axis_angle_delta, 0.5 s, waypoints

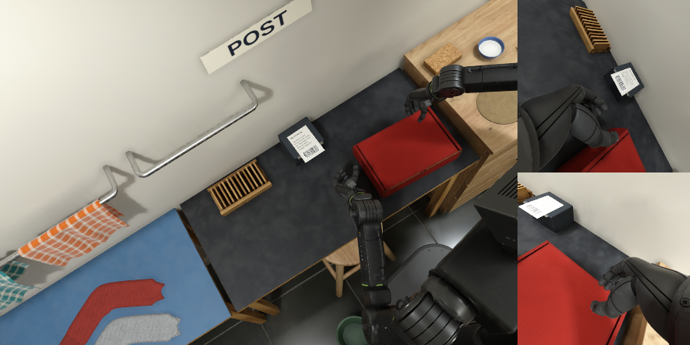R 470 -278 144, -26 33 -91, 94 -12 -31, 28, tips 13 19 104, 18 60 105, 3 60 105, -11 61 102, -23 62 91. L 495 -8 139, 49 -80 -34, -54 -59 60, 39, tips 13 -14 104, 18 -65 105, 3 -65 105, -10 -66 102, -24 -67 92. Base. Camera 138 340 1502, 38 -10 -92, -67 -72 -19

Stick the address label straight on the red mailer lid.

right position: -0.8 -1.2 -0.2; rotation: -0.85 -0.40 -0.35 4.3; gripper: 2.3; thumb: 0.0 0.3 -0.1; index: 0.0 -0.4 0.0; middle: 0.0 -0.2 0.0; ring: 0.0 -0.6 0.0; little: 0.0 -0.5 0.0
left position: 3.6 3.5 -2.3; rotation: -0.71 0.70 0.01 23.3; gripper: 3.8; thumb: 0.0 -0.1 0.0; index: 0.0 0.1 0.0; middle: 0.0 0.1 0.0; ring: 0.0 0.0 0.0; little: 0.0 0.0 0.0
base: 0.0 0.0 0.0
